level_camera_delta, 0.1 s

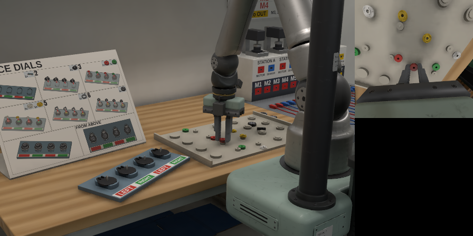R 132 477 1359, 0 100 0, 89 0 -46, 20. Base. Camera 507, 0 29 96, 100 0 0

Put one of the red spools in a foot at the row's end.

R492475493500499500491 B500500500
